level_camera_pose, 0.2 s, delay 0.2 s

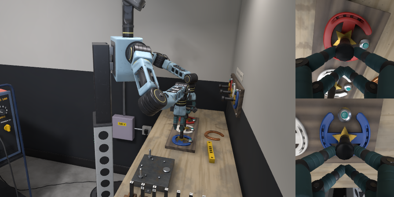R 186 511 1089, 0 100 0, -26 0 -96, 22, tips 19 -19 129, 19 19 130, -19 5 131, -19 -4 130. L 284 512 1354, -1 100 0, 100 1 -3, 22, tips 19 19 130, 19 -19 130, -19 -5 131, -19 4 130. Base. Camera 609, 1 30 95, 100 -3 0
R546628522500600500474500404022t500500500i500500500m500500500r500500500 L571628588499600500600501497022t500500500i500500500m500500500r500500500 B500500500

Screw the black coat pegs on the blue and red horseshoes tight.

R546628522500600500473500404044t500487501i500512500m500519501r500481501 L571628589500600500600500496045t500513501i500487500m500481500r500519500
